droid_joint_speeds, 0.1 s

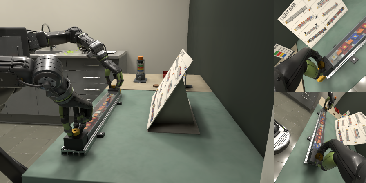R joints 90 63 -96 88 122 -65 -62, 480 -290 71, -1 -2 -100, 22 98 -2, 21, tips 15 29 124, 24 64 125, 7 67 125, -10 41 63, -21 39 57. L joints 104 67 -113 118 62 -51 50, 478 259 70, -1 0 -100, -98 22 1, 22, tips 16 -28 124, 24 -65 125, 6 -65 125, -10 -40 64, -21 -39 58. Torso joints 380. Base. Camera 743 -874 368, -12 95 -28, 99 12 0

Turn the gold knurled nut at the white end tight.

[0.39, 0.30, -0.47, 0.66, -0.74, 0.83, 1.69, 0.94, -0.008, 0.011, -0.003, 0.000, 0.000, 0.000, 0.000, 0.000, 0.000, 0.000, 0.000, 0.000, 0.000, 0.000, 0.000, 0.06, 0.05, -0.07, -0.43, 1.50, 0.51, -2.47, 0.93, -0.003, 0.015, 0.005, 0.000, 0.000, 0.000, 0.000, 0.000, 0.000, 0.000, 0.000, -0.017, 0.009, 0.000, -0.015, -0.006, 0.000, 0.000, 0.00]
